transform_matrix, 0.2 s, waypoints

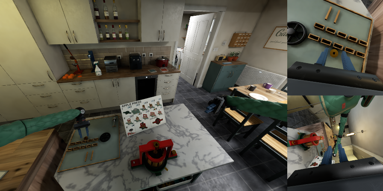R 592 -484 378, -40 91 0, 0 0 100, 20. L 715 447 55, -56 -15 -82, -25 97 0, 42. Base. Camera 153 -11 824, 82 -9 -56, -10 -99 0
right matrix: -0.915 -0.002 -0.404 0.592 -0.404 -0.004 0.915 -0.484 -0.003 1.000 0.003 0.378; gripper: 0.020
left matrix: -0.792 -0.253 -0.556 0.715 -0.206 0.968 -0.146 0.447 0.575 -0.001 -0.818 0.055; gripper: 0.042
base: 0.000 0.000 0.000

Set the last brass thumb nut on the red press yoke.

right matrix: -0.912 -0.003 -0.409 0.592 -0.409 -0.004 0.912 -0.484 -0.004 1.000 0.003 0.379
left matrix: -0.792 -0.256 -0.554 0.715 -0.211 0.967 -0.146 0.447 0.573 0.001 -0.820 0.027
base: 0.000 0.000 0.001
